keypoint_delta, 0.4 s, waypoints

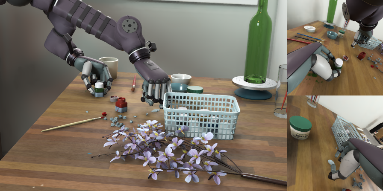R 55 462 1351, 3 100 -3, 71 -4 -70, 13, tips 15 21 122, 16 63 123, 7 35 80, -9 32 70, -22 32 63. L -129 457 1486, 22 63 -74, -96 0 -29, 8, tips 14 -25 139, 14 -60 140, 7 -38 66, -9 -36 57, -23 -36 52. Camera 473, 1 30 95, 100 -4 0

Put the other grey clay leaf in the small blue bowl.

R500521500497501501504500495t500500500i500500500m500500500r500500500l500500500 L500501500508499502492499497t502470489i506529487m500500500r500500500l500500500
